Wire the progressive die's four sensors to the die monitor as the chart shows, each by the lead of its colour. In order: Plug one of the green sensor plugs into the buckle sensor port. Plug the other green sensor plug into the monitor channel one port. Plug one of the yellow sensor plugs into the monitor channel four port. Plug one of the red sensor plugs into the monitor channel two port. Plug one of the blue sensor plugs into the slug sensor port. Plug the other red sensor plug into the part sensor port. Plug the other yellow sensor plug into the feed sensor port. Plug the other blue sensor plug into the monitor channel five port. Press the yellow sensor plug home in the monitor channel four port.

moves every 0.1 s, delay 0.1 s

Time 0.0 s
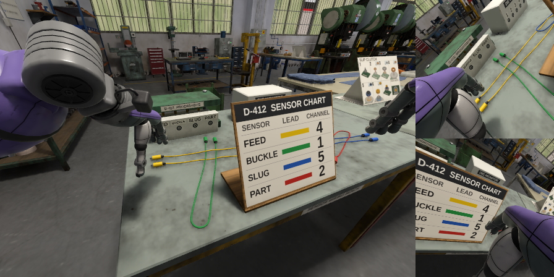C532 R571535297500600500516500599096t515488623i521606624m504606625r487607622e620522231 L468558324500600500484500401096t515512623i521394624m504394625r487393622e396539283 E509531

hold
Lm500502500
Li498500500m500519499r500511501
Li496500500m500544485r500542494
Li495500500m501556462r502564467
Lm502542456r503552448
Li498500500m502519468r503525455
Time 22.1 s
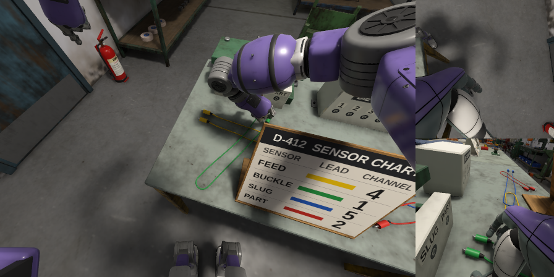C560 R544615344523591535583500444043t515508618i515586620m506543574r490540566e561536303 L421545359469551580513419557072t515512623i515394624m506457574r490460566e398505279 E500559

R501514508
R506512503
R512508497
R514502493
R509500494
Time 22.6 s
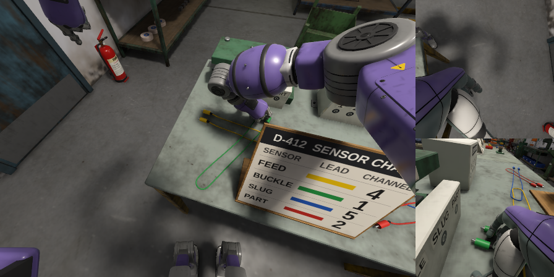C560 R546621347523591536585500447043t515508618i515586620m506543574r490540566e559540302 L421545359469551580513419557072t515512623i515394624m506457574r490460566e398505279 E500559

hold
R500500500
Rt500502497i500497496
Rt501508489i501492488
Rt501512489i501489489
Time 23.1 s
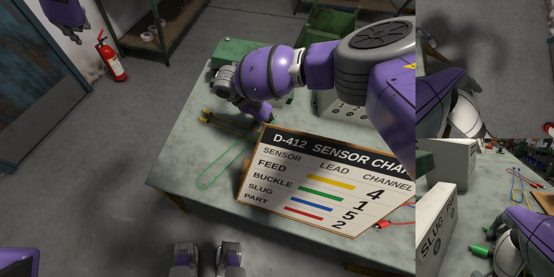C560 R548621345523591536585500447040t515509617i515584617m506543574r490540566e562540302 L421545359469551580513419557072t515512623i515394624m506457574r490460566e398505279 E500559

Rt501511492i501490493
Rt501509497i501491498
Rt500502499i500497499
Rt501508497i502492497m500500498r500500498
Rt500500499i500498500m500501500r500499500
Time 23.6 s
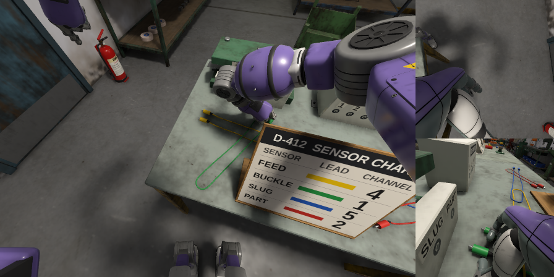C560 R548621345523591536585500447020t517522607i517571608m506543574r490540566e562540302 L421545359469551580513419557072t515512623i515394624m506457574r490460566e398505279 E500559

Rt500501500r500500501
Ri500499501m500500501r500500501
Rt501508498i502491497m500500498r500501498
R500501500t500501500i500499500m500499500r500500499
R500502500i499503501m500500501r500500501
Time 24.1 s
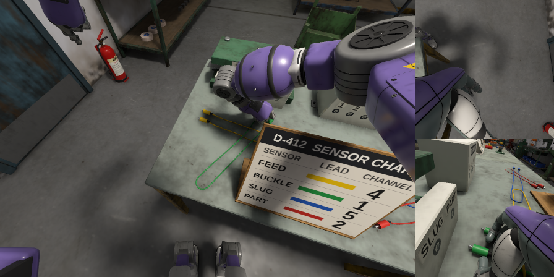C560 R548621345523591536585500447014t517526606i518566607m506544574r490540566e562540302 L421545359469551580513419557072t515512623i515394624m506457574r490460566e398505279 E500559

R500503501
R501504501t500498501r500500501
R501504501
R501505501
R500506501
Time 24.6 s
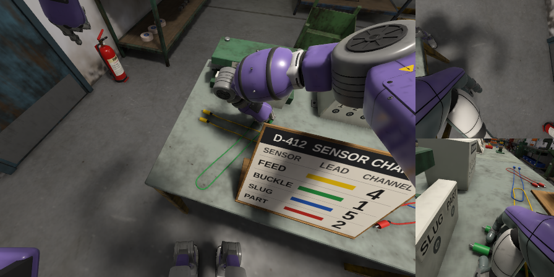C560 R548623346523591536585500447016t517525606i517569608m506544574r490540566e561541302 L421545359469551580513419557072t515512623i515394624m506457574r490460566e398505279 E500559

R500506501
R500505502
R501504502
hold
hold
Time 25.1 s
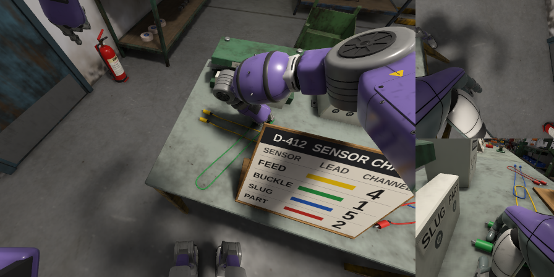C560 R548625347523591536585500447016t517525606i517569608m506544574r490540566e560543302 L421545359469551580513419557072t515512623i515394624m506457574r490460566e398505279 E500559

hold
Rt501505500i501495500
hold
Ri501495500
Ri500495500
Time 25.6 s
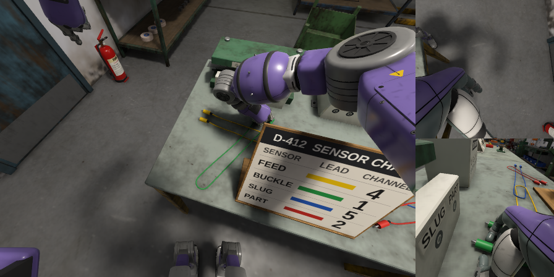C560 R548625347522591536585500447010t518529606i518565608m506544574r490540566e560543302 L421545359469551580513419557072t515512623i515394624m506457574r490460566e398505279 E500559

Ri500495500
Rt499502500i500495500
Rt500503500i500501500
Rt500504500
Rt500501500i500499500
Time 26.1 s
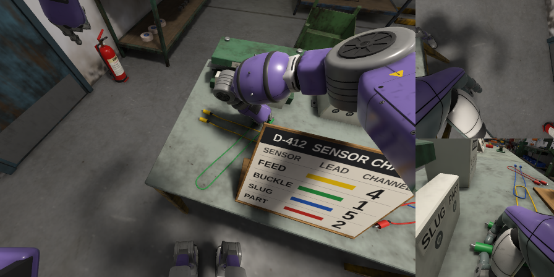C560 R549625347523591536585500447006t518531606i518560608m506544574r490540566e560543302 L421545359469551580513419557072t515512623i515394624m506457574r490460566e398505279 E500559

Rt500505497i501492497m500500499r500500498
Rt501512493i503485492m500500497r500500497
Rt502518490i504482489r500500497
Rt501513493i502487492m500500497r500500497
Rt501510496i500490496m500500497r500500497
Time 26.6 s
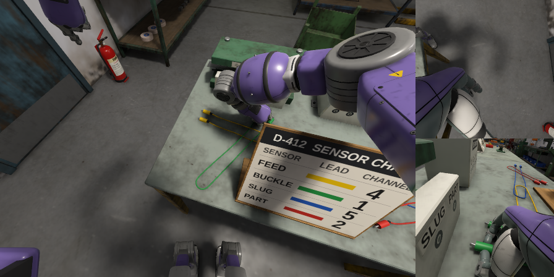C560 R549626347522591536585500447002t518534605i520558607m506544572r490540564e560543302 L421545359469551580513419557072t515512623i515394624m506457574r490460566e398505279 E500559

Rt501507497i500493497m500500497r500500497
Ri500492497m500500497r500500497
Rt501509496i501491496m500500497r500501497
Rt501508496i502492496m500500497
R500496500t501511494i502489494m500500497r500501498
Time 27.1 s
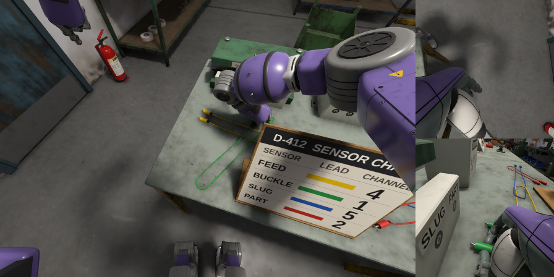C560 R549626347523591536585500447002t518534606i518558607m506544567r490541559e560543302 L421545359469551580513419557072t515512623i515394624m506457574r490460566e398505279 E500559

R500488500t501513493i502488493m500500497r500501498
R496477500t501509496i502491496r500501498
R488469500500499500500t501507497i502492496m500501498
R475470501500498501500r500501499
R460479502499495501500
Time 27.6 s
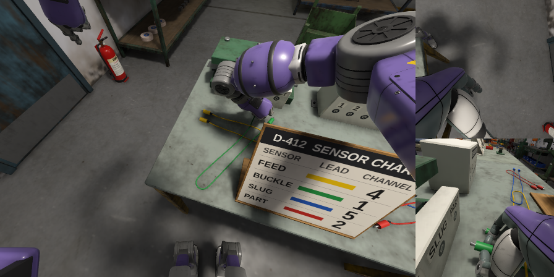C560 R546617346522591536585500447002t518534606i519558608m506544563r490542556e561537302 L421545359469551580513419557072t515512623i515394624m506457574r490460566e398505279 E500559

R457489505498493501500
R465496511497492501500
R479503515498493501500
R494508517499495500500
R503510516500497500500t501510495i501490494
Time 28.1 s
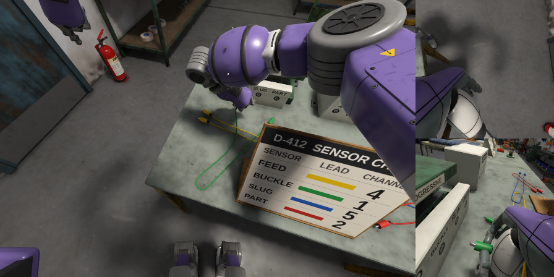C560 R528611351516592535591500458003t518534606i519558608m506545562r490543556e548536304 L421545359469551580513419557072t515512623i515394624m506457574r490460566e398505279 E500559

R504509514500498501500t501509496i501490495
R503506509i501490494
Rt501507497i502492496
hold
hold
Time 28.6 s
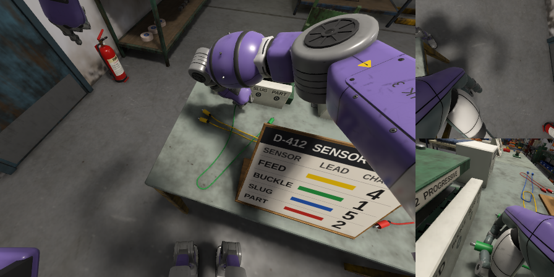C560 R529615357515593535592500460003t518534606i518558608m506545562r490543556e545540303 L421545359469551580513419557072t515512623i515394624m506457574r490460566e398505279 E500559

R501500504501499499500
R501500507501498499500
R500500508501497499500
R501500508501497499500
R501500506
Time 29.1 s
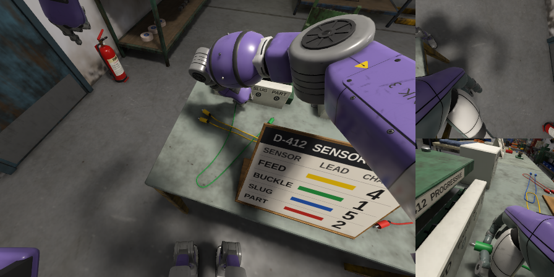C560 R530615359515592536593500463003t518534606i520558608m506545562r490543556e544540303 L421545359469551580513419557072t515512623i515394624m506457574r490460566e398505279 E500559

R501500504
R501500504
R501500503
R501500504501500500500
R501500505t501510495i501490494
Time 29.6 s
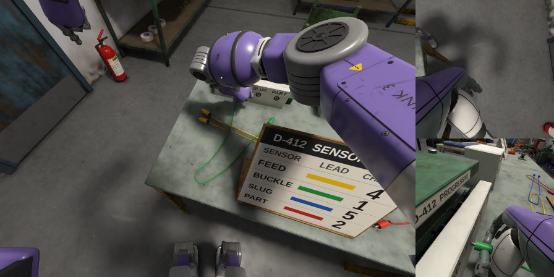C560 R530615362515592537593499464003t518534606i519558608m506545562r490543556e543541303 L421545359469551580513419557072t515512623i515394624m506457574r490460566e398505279 E500559

Rt502512495i502488493
Rt502513493i502486491
Rt503515492i501484490
Rt503516491i498482487
Rt504517491
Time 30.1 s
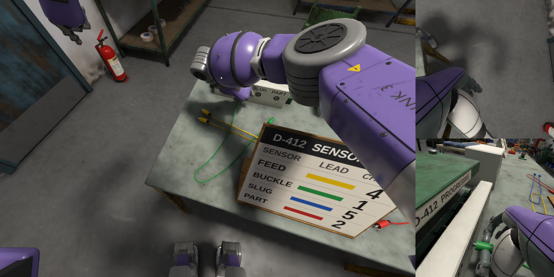C560 R530615363515591538593500464002t517535605i520558607m506545562r490543556e542541303 L421545359469551580513419557072t515512623i515394624m506457574r490460566e398505279 E500559

Ri503482489
R501500501
R502500504
R502500507
R502500509500501501500
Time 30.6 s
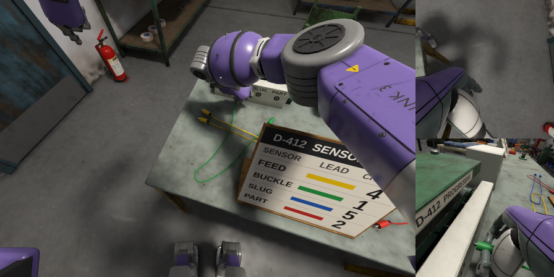C560 R530615363515592537593500464002t517535605i519558607m506545562r490543556e542541303 L421545359469551580513419557072t515512623i515394624m506457574r490460566e398505279 E500559

R503500510
R504499512500501500500
R504500512
R503499511t504516491
hold
